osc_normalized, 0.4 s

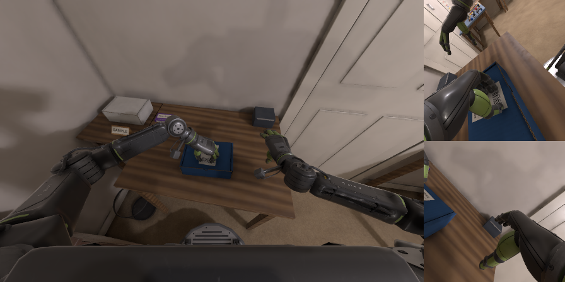R 443 -229 919, 49 -6 -87, 87 12 48, 96, tips 15 -12 123, 21 106 124, 4 106 126, -12 106 121, -28 103 103. L 421 25 855, 0 0 -100, 10 100 0, 34, tips 15 -22 124, 20 -71 125, 4 -71 125, -12 -72 121, -27 -74 109. Base. Head 0 52. Camera 96 -1 1411, 61 0 -79, 0 -100 0

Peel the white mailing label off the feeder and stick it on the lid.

[0.005, 0.009, -0.001, 0.000, 0.000, 0.000, -1.00, 0.000, 0.000, 0.000, 0.000, 0.000, 0.000, 0.000, 0.000, 0.000, 0.000, 0.000, 0.000, 0.000, 0.000, 0.000, 0.000, 0.000, 0.000, 0.000, 0.000, 0.000, 0.24, 0.000, 0.000, 0.000, 0.007, 0.001, 0.005, -0.003, -0.017, 0.007, 0.000, 0.000, 0.000, 0.000, 0.000, 0.000, 0.000, 0.000, 0.000, 0.000, 0.000]
